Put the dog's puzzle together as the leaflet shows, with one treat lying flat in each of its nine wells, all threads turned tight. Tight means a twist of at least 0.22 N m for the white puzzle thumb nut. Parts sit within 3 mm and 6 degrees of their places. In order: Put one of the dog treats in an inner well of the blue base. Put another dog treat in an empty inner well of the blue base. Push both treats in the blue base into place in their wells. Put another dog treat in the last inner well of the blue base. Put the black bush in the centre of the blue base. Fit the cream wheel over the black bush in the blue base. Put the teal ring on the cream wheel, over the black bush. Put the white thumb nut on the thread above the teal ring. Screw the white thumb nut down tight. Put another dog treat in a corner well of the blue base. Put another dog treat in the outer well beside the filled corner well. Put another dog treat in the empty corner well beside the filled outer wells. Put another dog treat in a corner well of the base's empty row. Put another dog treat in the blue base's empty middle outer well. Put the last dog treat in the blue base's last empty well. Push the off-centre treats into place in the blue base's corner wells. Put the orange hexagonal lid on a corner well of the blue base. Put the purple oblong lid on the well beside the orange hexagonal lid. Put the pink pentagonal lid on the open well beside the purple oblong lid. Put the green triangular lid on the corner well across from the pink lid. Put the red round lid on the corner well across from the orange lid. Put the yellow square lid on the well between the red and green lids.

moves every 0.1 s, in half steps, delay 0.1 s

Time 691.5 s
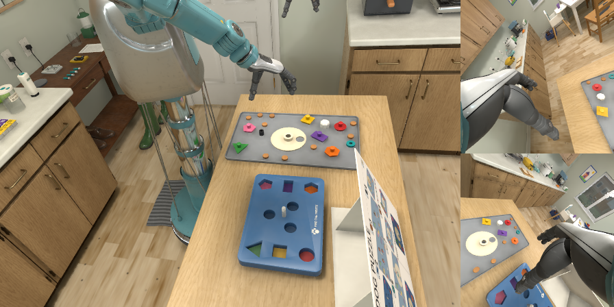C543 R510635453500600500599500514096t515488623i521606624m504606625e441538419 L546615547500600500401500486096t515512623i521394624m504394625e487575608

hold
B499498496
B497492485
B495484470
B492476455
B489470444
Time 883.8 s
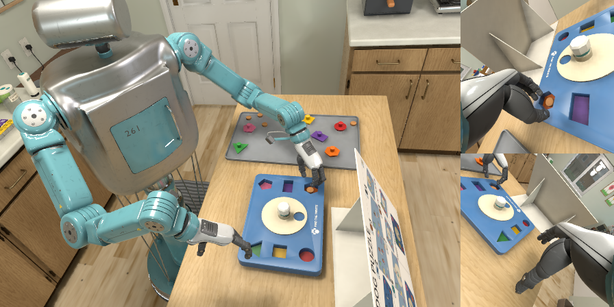C543 R469679353500600500600500495096t515488623i521606624m504606625e382661368 L535703429500600500446500584033t515477624i523429626m506430625e491671511

L469484601502530501500e488466606
L467488607500526503500
L465490606500522503500
L467494607500518500500
L467496607500512500500e439464587
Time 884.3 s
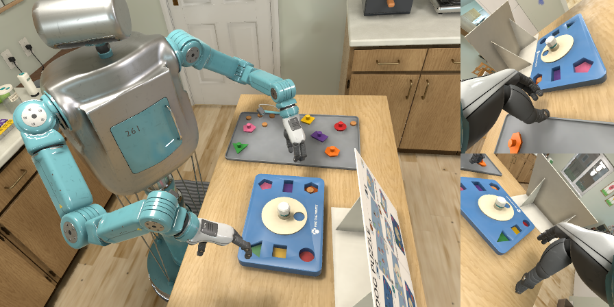C543 R469679353500600500600500495096t515488623i521606624m504606625e382661368 L526699456500600500467500594032t515477624i523430626m506430625e486661538

L466498609502506501500e423476576
L466502609
L467504610502496501500
L467504610502490501500
L466506612502484501500
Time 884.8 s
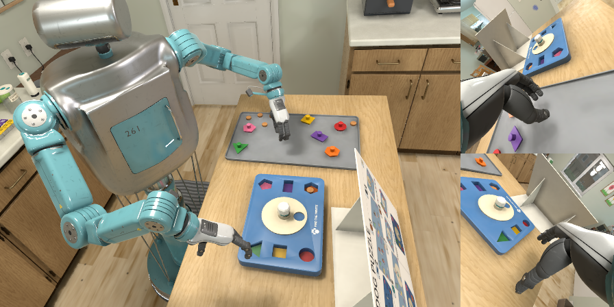C543 R469679353500600500600500495096t515488623i521606624m504606625e382662368 L517699484500600499469501595032t515477624i523430626m506430625e465654558

L466508612502478501500e381496517
L467512610502474501500e379512494
L468516606502470501500e384524475
L471524593502470501500e402520472
L478532572503474500500e427520469
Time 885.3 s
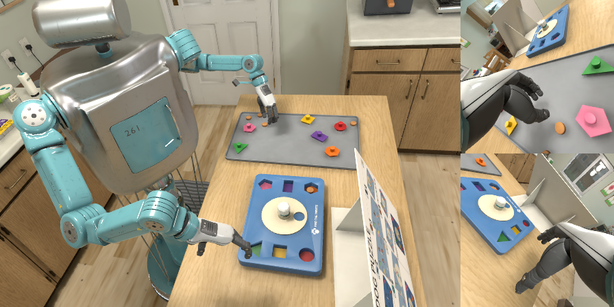C543 R469679353500600500600500495096t515488623i521606624m504606625e382661368 L508702512500600499449501586032t515477624i523430626m506430625e434655560

L485530547503482500500e455514476
L494516521
L499504504
hold
hold
L501530498498500499500t500497500i501504500m500503500
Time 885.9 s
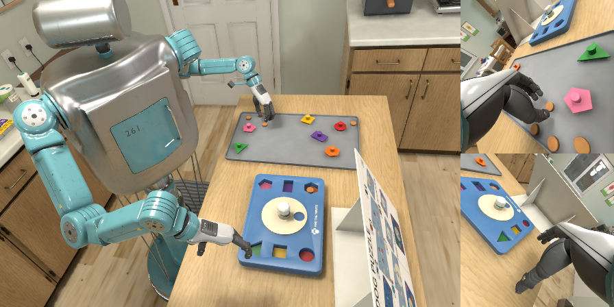C543 R469679353500600500600500495096t515488623i521606624m504606625e382661368 L505707521500600500440500580032t515477624i523430626m506430625e424657555

L501556498497500497500t500495500i501506500m500505500
L500550500t500495500i500506500m500505500
L500528500t500495500i500506500m500505500
L498512499t500495500i500506500m500505500
Li500506500m500505500
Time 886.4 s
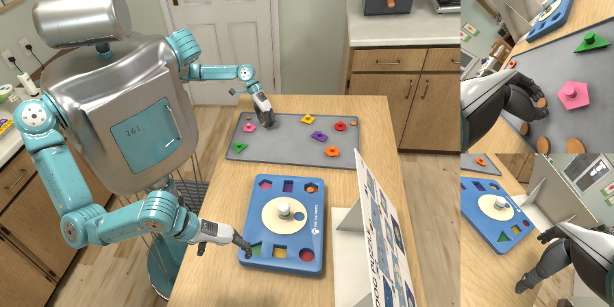C543 R469679353500600500600500495096t515488623i521606624m504606625e382661368 L506715520501600499440502580022t515473624i524437626m506435625e423660553

Lt500498500m500505500
Lt501500500i499501500m500506500
Lt501496499i499504499m500501499
L500506500t501490498i499506498m500502498
L500494500t501485496i499508497m500504497
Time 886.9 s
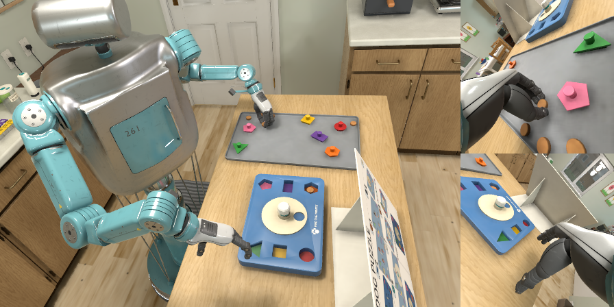C543 R469679353500600500600500495096t515488623i521606624m504606625e382661368 L506715520501600499440501580017t515473625i524440626m506441626e424660553

L504480495t502484496m500505498
L514468473t502484496i498508498
L526466449t502485496m500506498
L538470428i498509497
L544474412e568534483
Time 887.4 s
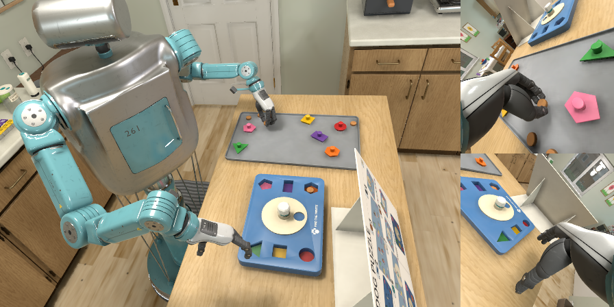C543 R469679353500600500600500495096t515488623i521606624m504606625e382661368 L509710515501600499440501580015t515470624i524441626m507440625e427661553

L541476402e575538474
L536480398e578538468
L532484394e577536462
L527486393e575534453
L522488391500500500500e571532444
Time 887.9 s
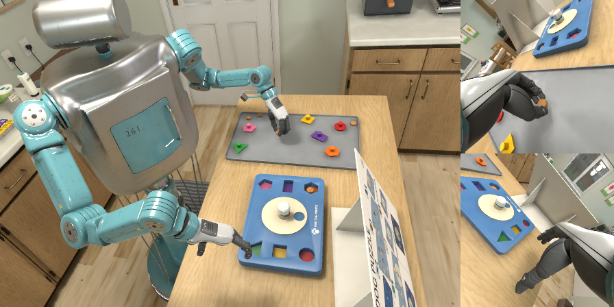C543 R469679353500600500600500495096t515488623i521606624m504606625e382662368 L519704489501600499440501580015t515470625i524441626m507440625e447670547

L514490390e566530438
L509492391e558528431
L503496389
L497498389
L492500390
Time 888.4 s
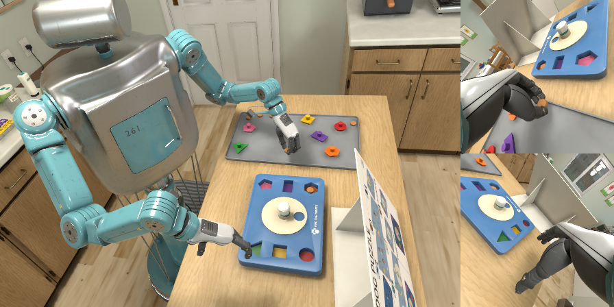C543 R469679353500600500600500495096t515488623i521606624m504606625e382661368 L523702460501600500440501580015t515470625i524441626m507440625e464678530

L486502393499500502500
L482506398
L481514415
L484520438
L489524466
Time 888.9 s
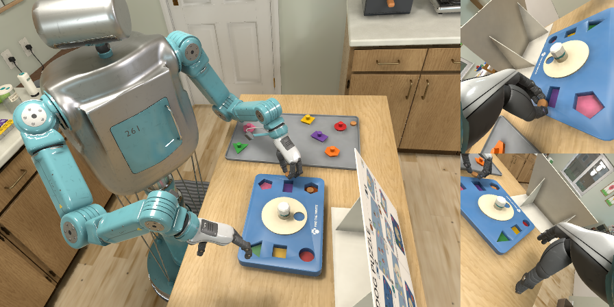C543 R469679353500600500600500495096t515488623i521606624m504606625e382661368 L519704433500600500440500580015t515470625i524441626m507440625e470682509

L497526487
L500518500500500500500
hold
hold
L500500500
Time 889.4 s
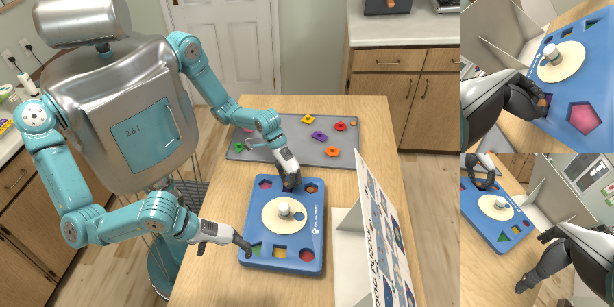C543 R469679353500600500600500495096t515488623i521606624m504606625e382661368 L518708428500600500440500580015t515470625i524441626m507440625e469683506

hold
L500500497
hold
L500500497
L500500497
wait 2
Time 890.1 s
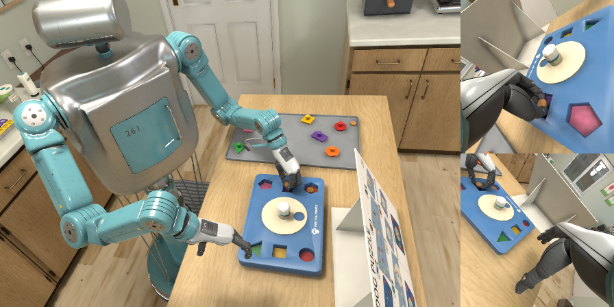C543 R469679353500600500600500495096t515488623i521606624m504606625e382661368 L518708428500600500440500580015t515470625i524441626m507440625e469683506

hold
Lt501493499i499504499m499503499
Lt500501500i500501500m500501500
Li500499500m500499500
Lt500501500i500498500m501498500
Lt500501500i500497500m500497500
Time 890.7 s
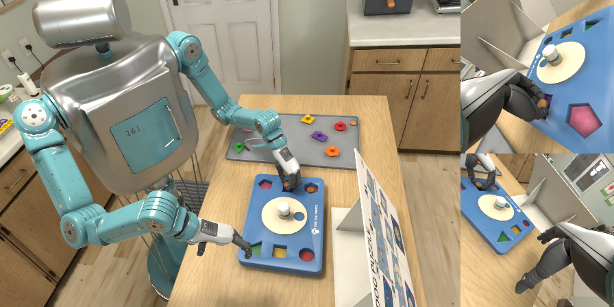C543 R469679353500600500600500495096t515488623i521606624m504606625e382661368 L518708428500600500440500580018t514473625i524440626m507439626e469683505

Lt500502500i500497500m500497500
Lt500507499i499490499m500491499
Lt501505499
Lt501502500m500494500
Li500498500
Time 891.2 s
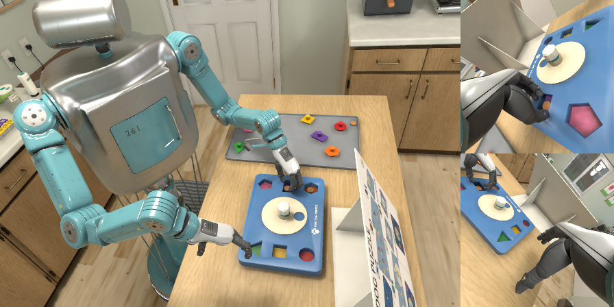C543 R469679353500600500600500495096t515488623i521606624m504606625e382661368 L518708428500600500440500580033t515478624i524430625m507430625e469683505

L501492506500502500500
L500474516500504500500
L502466538500510500500
L504470568500520500500
L504480591500524500500e504480583
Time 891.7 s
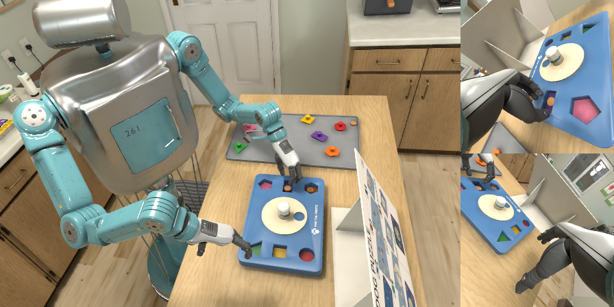C543 R469679353500600500600500495096t515488623i521606624m504606625e382661368 L518703433500600500445500583033t515477625i524429626m507429625e470682509

L501484604500524500500e494474593
L497488608502522501500e483468597
L494490611502520501500e473464594
L489494612500516500500e459466588
L484496611500512500500e447466581
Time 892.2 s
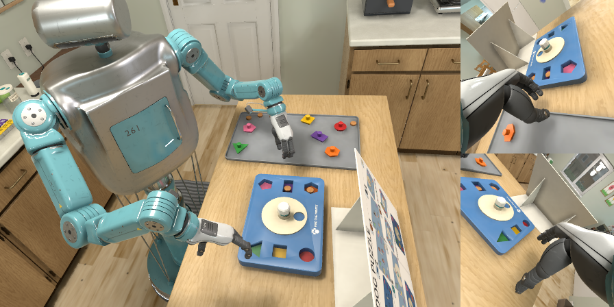C543 R469679353500600500600500495096t515488623i521606624m504606625e382661368 L518699461500600500463500593033t515477625i524429626m507429625e467675533

L480498610502506501500e437468568
L477500610e428468557
L473502609502498501500e420470548
L469504608502494501500e413470537
L463504606502490501500e408470528
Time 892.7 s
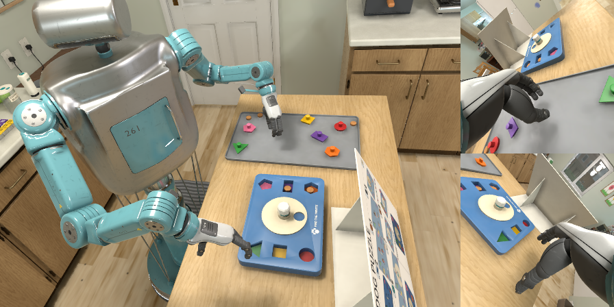C543 R469679353500600500600500495096t515488623i521606624m504606625e382661368 L511699491500600499466501594033t515477625i524429626m507429625e449666551

L458506605502484501500
L455508603502480501500
L454508601502476501500
L450512599500474500500
L447516594500470500500
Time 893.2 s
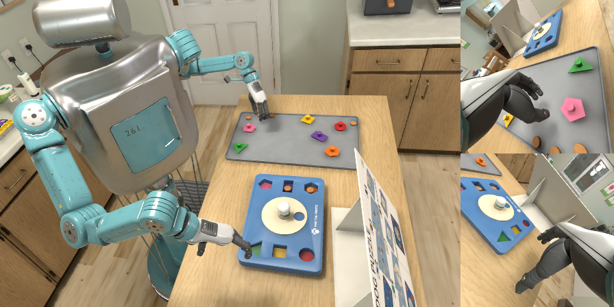C543 R469679353500600500600500495096t515488623i521606624m504606625e382661368 L499700518500600500450500587033t515477625i524429626m507429625e423658554

L450522580502472501500
L460530562502476501500
L474528541502484501500
Le485494496
L497502503
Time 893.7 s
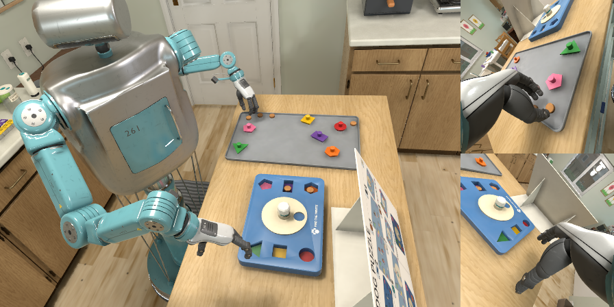C543 R469679353500600500600500495096t515488623i521606624m504606625e382661368 L489706535500600500433500575033t515477625i524429626m507429625e406653548

L500500500500500500500
hold
L501506498t500496500i500503500m500503500
L501530498498500499500t500493500i500506500m500505500e502494507
L501552498497500497500m500505500e503496505
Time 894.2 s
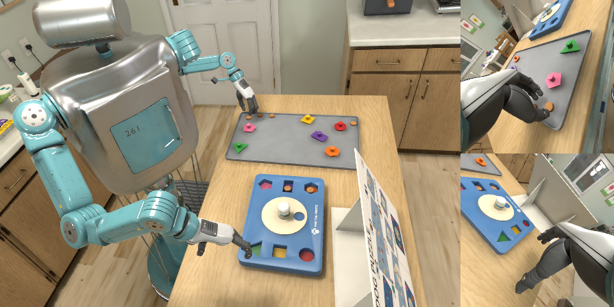C543 R469679353500600500600500495096t515488623i521606624m504606625e382661368 L489708535500600500433500574030t515475625i524431626m507431625e405653548

L500548500t500494500i500506500m500505500
L500528500t500495500i500506500m500505500
L500512500t500495500i500506500m500505500
Lt500499500i500502500m500501500
Lt500494498i499503499m499502499
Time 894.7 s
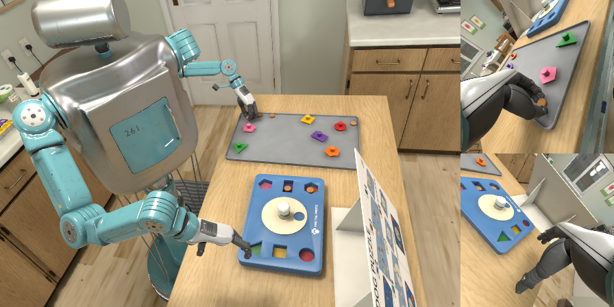C543 R468679353500600500600500495096t515488623i521606624m504606625e382661368 L489715535501600499433502574017t515469625i524438626m507437626e406653549

Lt501489497i499505498m499504498
Lt501486495i499507497m499506497
L501506498
L503494497t501486496i499507498m500506498
L508478491498502499500e500506497
L523468475501506498500e516512503
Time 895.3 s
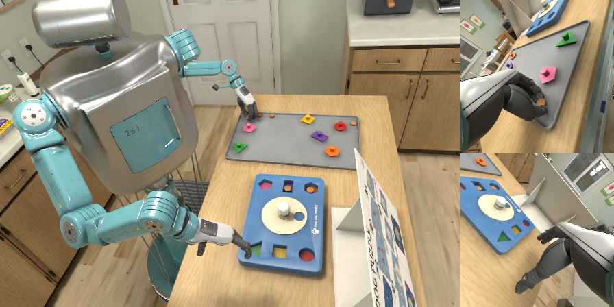C543 R469679353500600500600500495096t515488623i521606624m504606625e382661368 L489715535501600499433501574015t515468624i524439625m506438625e406653549

L541468453500508500500
L556472432500512500500
L563476417500514500500
L560480407500516500500
L555482403500516500500
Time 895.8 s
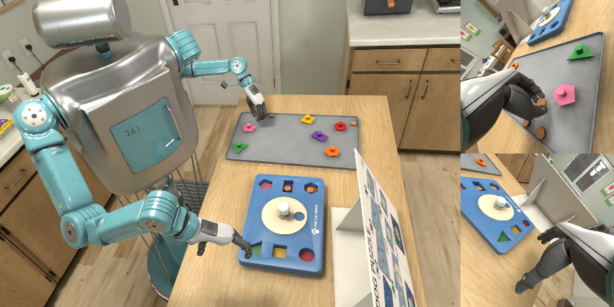C543 R469679353500600500600500495096t515488623i521606624m504606625e382661368 L501707521501600499440501580015t515468624i524439626m506437625e418658553

L549484398500514500500e590536494
L542486395500514500500e593530490
L533488390498514499500e591524486
L522490387498512499500e587524475
L512490386500510500500e577530462
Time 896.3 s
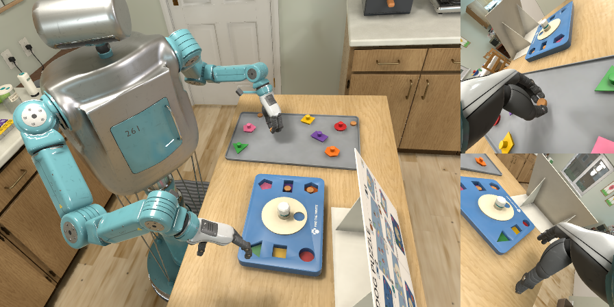C543 R469679353500600500600500495096t515488623i521606624m504606625e382661368 L513704494500600499452501587015t515468624i524439626m506437625e443666552

L502492386500510500500e570532452
L491494387500510500500e561532444
L483496388498508499500
L473498388498506499500
L465500391500506500500
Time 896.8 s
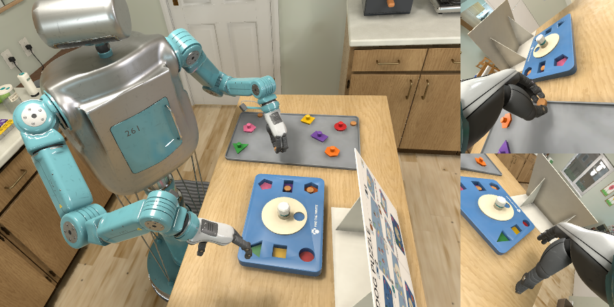C543 R469679353500600500600500495096t515488623i521606624m504606625e382661368 L513702463500600500459500591015t515468624i524439626m506437625e461674539

L458504396
L456508402499504502500
L458512419e490528433
L465518438e483522448
L478524464
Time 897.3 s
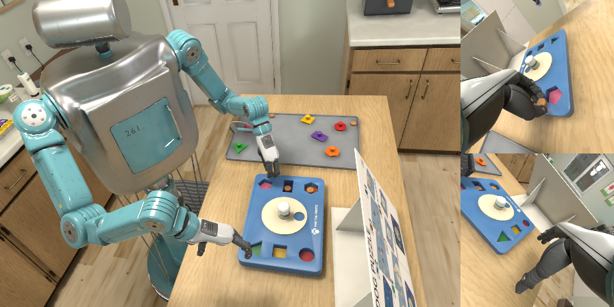C543 R469679353500600500600500495096t515488623i521606624m504606625e382661368 L503704437500600500463500593015t515468624i524439626m506437625e466682519

L492526488
L500518500
hold
hold
hold
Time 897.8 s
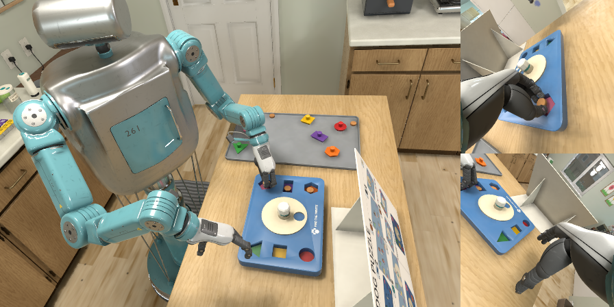C543 R469679353500600500600500495096t515488623i521606624m504606625e382661368 L500708432500600500463500593015t515468624i524439626m506437625e463683516

L497500500
L494500501
hold
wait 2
L503500500
Lt502487496i498508497
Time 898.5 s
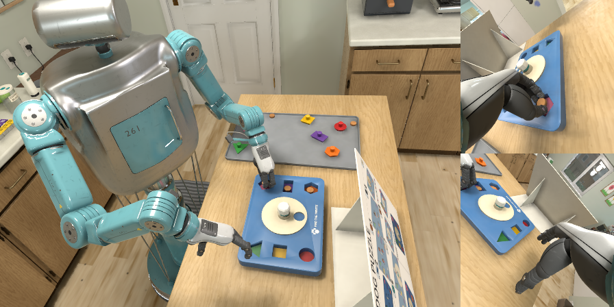C543 R469679353500600500600500495096t515488623i521606624m504606625e382661368 L499708432500600500463500593015t515468624i524439626m506437625e463683517

L501500498
hold
hold
hold
Lt501493499i499504499m500503499
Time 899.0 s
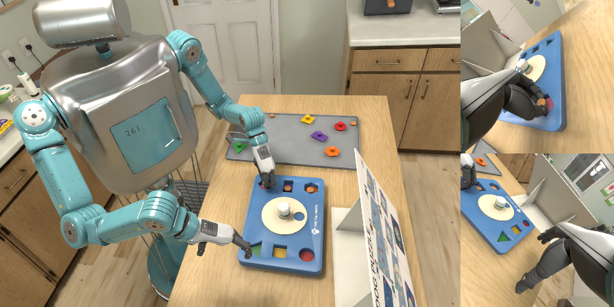C543 R469679353500600500600500495096t515488623i521606624m504606625e382661368 L500708432500600500463500593015t515468624i524439625m506438625e463683516

Lt499500500i500501500m500501500
Lt500501500i500499500m500499500
Lt500501500i500498500m500498500
Lt500501500i500497500m500497500
Lt500502500i500497500m500497500
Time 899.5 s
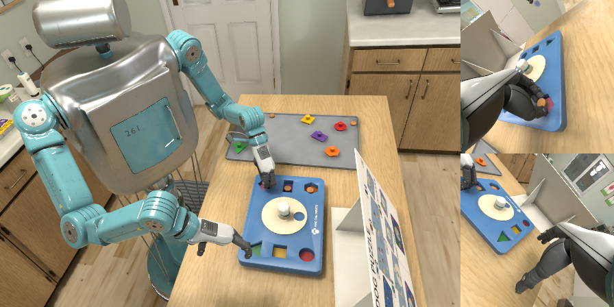C543 R469679353500600500600500495096t515488623i521606624m504606625e382661368 L500708432500600500463500593019t515470625i524437626m506436626e463683516

Lt500506500i500493500m500493500
Lm500495500
Li500496500
hold
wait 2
L505492504
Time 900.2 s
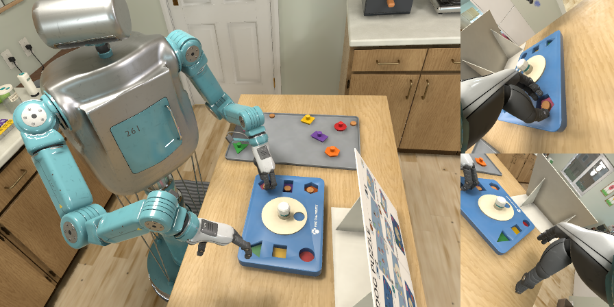C543 R469679353500600500600500495096t515488623i521606624m504606625e382661368 L500708432500600500463500593031t515476625i524430626m506430626e463683516

L512476510500498500500
L528468526500492500500
L546470545500488500500
L558478565500484500500
L565484579500480500500
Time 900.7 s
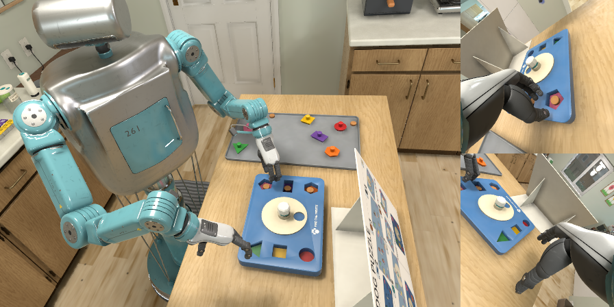C543 R469679353500600500600500495096t515488623i521606624m504606625e382661368 L505703438500600500458500591031t515476625i524430626m506430626e466682519

L566488587500478500500e498482547
L562490592501478498500e491484546
L554494595501478498500e483482546
L546496599500476500500e475482547
L538496606500476500500e469484544
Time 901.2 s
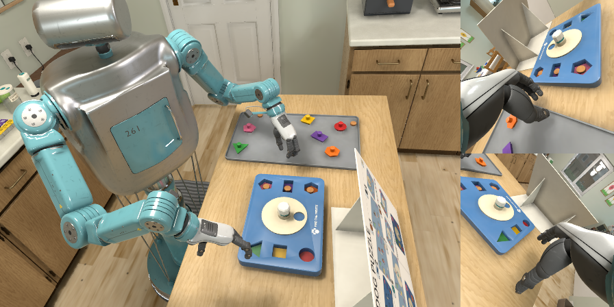C543 R469679353500600500600500495096t515488623i521606624m504606625e382661368 L521700461500600500442500581031t515476625i524430626m506430626e465677532

L528498608503476500500e462486541
L518502608503476500500
L510502608500474500500
L501504609500476500500
L491506609503476500500
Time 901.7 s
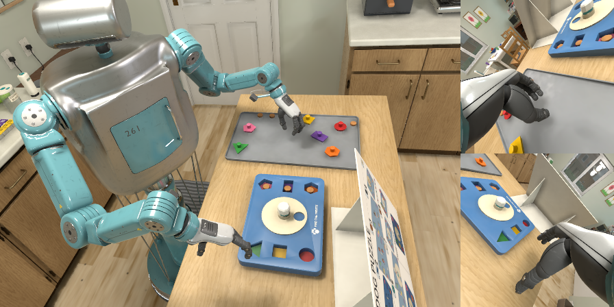C543 R469679353500600500600500495096t515488623i521606624m504606625e382661368 L528699489500600499425501566031t515476625i524430626m506430626e453673543

L481508609503476500500
L473508607500478500500
L468512603500478500500
L463514599502480501500
L463520586502482501500
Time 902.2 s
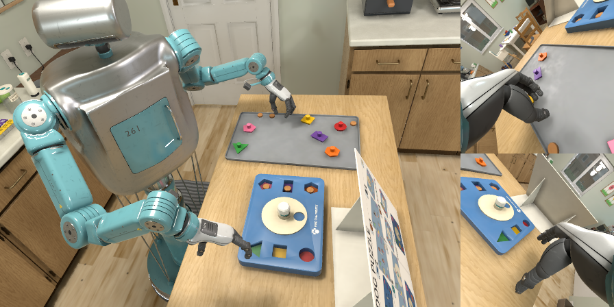C543 R469679353500600500600500495096t515488623i521606624m504606625e382661368 L522701518500600499413501549031t515476625i524430626m506430626e435668549

L467528566500486500500
L477526541501492498500e466500488
L490514518e488504490
hold
hold
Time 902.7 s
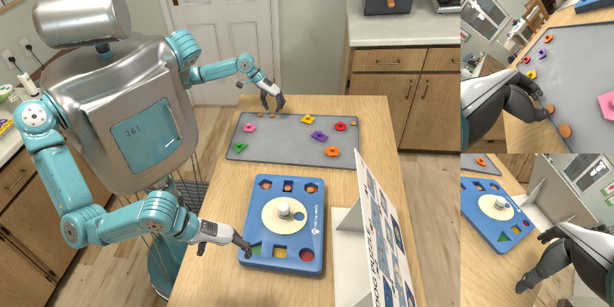C543 R469679353500600500600500495096t515488623i521606624m504606625e382662368 L515706533501600500408501540031t515476625i524430626m506430626e423666547

hold
L497530500t500495500i500503500m500504500
L495556503498500499500t500493500i500506500m500506500
L496550505t500493500
L499528502500500497500t500494500i500506500m500506500
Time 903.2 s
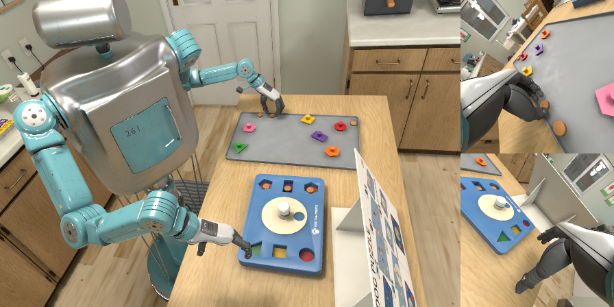C543 R469679353500600500600500495096t515488623i521606624m504606625e382661368 L515714534501600499408501539023t515472625i524434626m506434626e422667545

L500512500t500494500i500506500m500506500
Li500506500m500506500
L500510500t501496499i500502499m500502499
Lt501491497i499503498m500503497
Lt502486495i499505498m500505497
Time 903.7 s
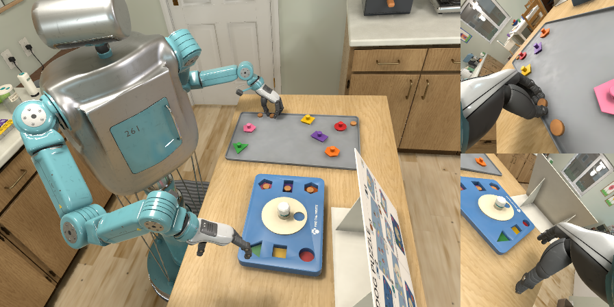C543 R469679353500600500600500495096t515488623i521606624m504606625e382661368 L515715534502600500408502540017t515470625i524438626m506438626e422668544

L500508500t502485495i499506498m500506497
L500496497
L502480491500502500500
L508468471500508500500t501486496
L514466447500516500500
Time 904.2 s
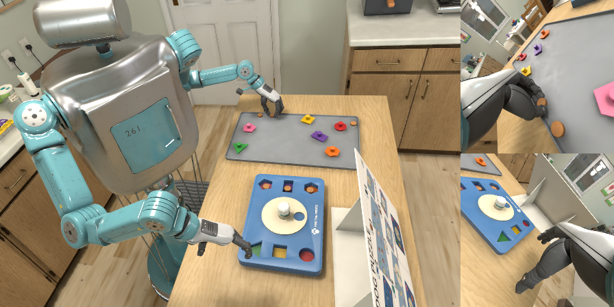C543 R469679353500600500600500495096t515488623i521606624m504606625e382661368 L515713532501600500409501541015t515468624i524438625m507438625e422667545

L521468424500522500500
L522468410500524500500e550500518
L521468398500526500500e560496521
L518472396500526500500e568502511
L516474395498524499500e571512496
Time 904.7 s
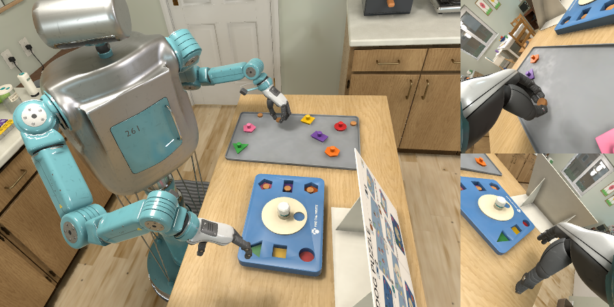C543 R469679353500600500600500495096t515488623i521606624m504606625e382661368 L520704510501600500419501559015t515468624i524438625m507438625e433667549

L512476394499524502500e574518485
L509476394499522502500
L507476393500520500500
L503478392500518500500
L497480392500518500500
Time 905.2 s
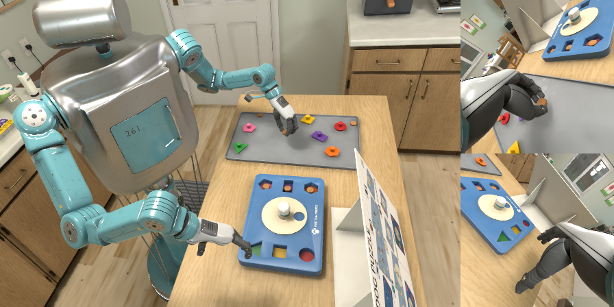C543 R469679353500600500600500495096t515488623i521606624m504606625e382661368 L523698481501600500433501574015t515468624i524438625m507438625e453671545

L495482393498516499500
L492482393497514500500
L487484392499512502500e557518427
L485486392500510500500
L479486393500508500500
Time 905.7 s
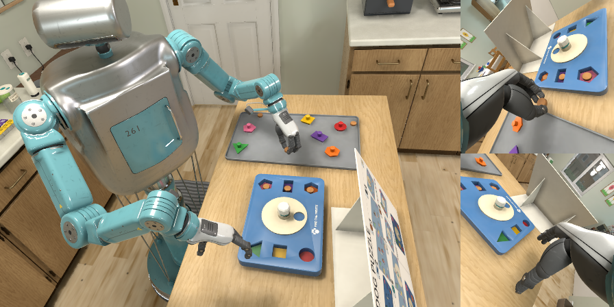C543 R469679353500600500600500495096t515488623i521606624m504606625e382661368 L521693452501600500443500582015t515468624i524438625m507438625e472675530

L478488394497506500500
L472490395497504500500
L469490395
L466492395
L462496397
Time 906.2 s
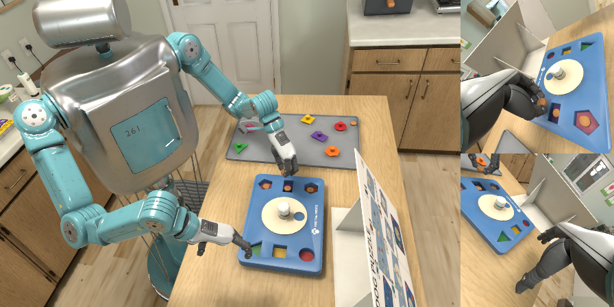C543 R469679353500600500600500495096t515488623i521606624m504606625e382661368 L515690424501600500446500584015t515468624i524438625m507438625e481678506

L458498399500498500500
L454500401500496500500
L451504401499494502500e484492418
L447508403497492500500e500482430
L446514405498490499500e515472437
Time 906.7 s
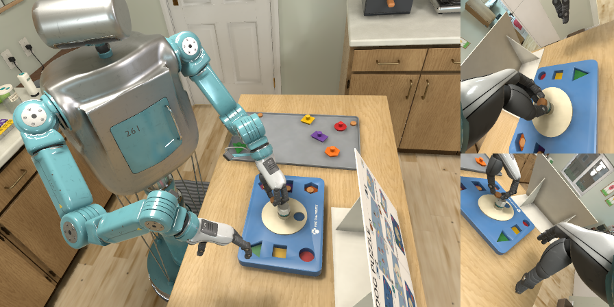C543 R469679353500600500600500495096t515488623i521606624m504606625e382661368 L503691397500600500443500582015t515468624i524438625m507438625e479678482

L447524410500488500500e516466439
L448534419499488502500e511468442
L452544430497488500500e498476449
L465554448497492500500t502487496i498507498
L478556470499494502500
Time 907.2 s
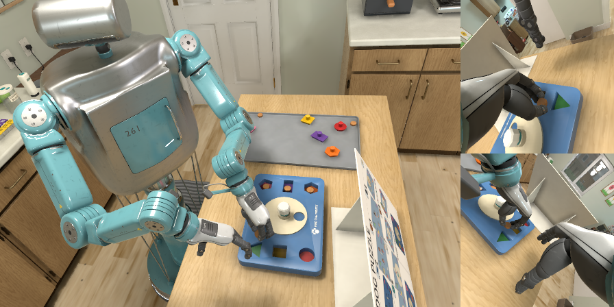C543 R469679353500600500600500495096t515488623i521606624m504606625e382661368 L490699375501600500435500576015t515468624i524438625m507438625e481670466

L489548488
L497534497
L500518500
hold
hold
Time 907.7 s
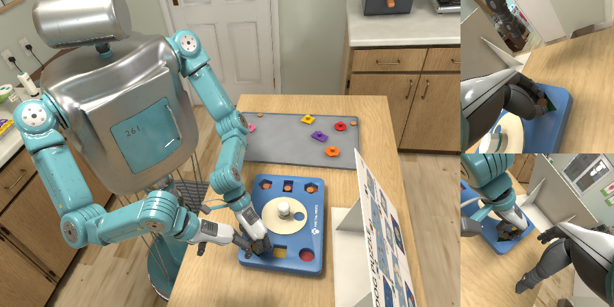C543 R469679353500600500600500495096t515488623i521606624m504606625e382661368 L488708373500600500433500574015t516468624i524438625m507438625e477671463

hold
L502500501t500493498i500504499m500503499
Lt499500500i500501500m500501500
Lt500501500i500499500m500499500
Lt500501500i499498500m500498500
Lt501501500i500497500m500497500
Lt500502500i500497500m500497500
